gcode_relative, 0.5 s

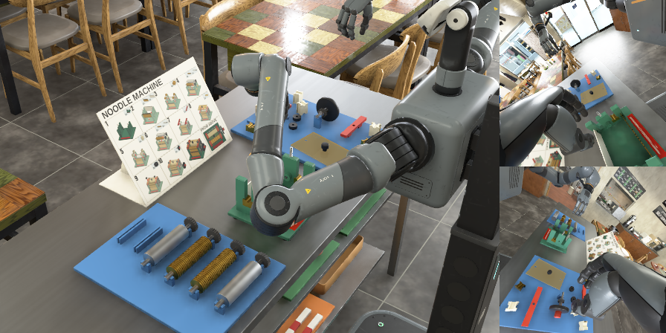R 468 -359 345, -1 0 -100, 33 94 -1, 32, tips 16 23 124, 26 71 125, 6 71 125, -15 71 121. L 427 156 294, -1 0 -100, -10 99 1, 33, tips 17 -22 123, 26 -71 125, 6 -72 124, -15 -72 121. Base. Camera -341 1331 1172, 47 -66 -59, -81 -58 0

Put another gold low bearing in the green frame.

T1 G91 G1 X0.0 Y0.0 Z0.0 A0.0 B0.0 C0.0 S32.3
T2 G91 G1 X-21.1 Y-104.9 Z-43.6 A-0.2 B0.2 C-7.3 S33.1
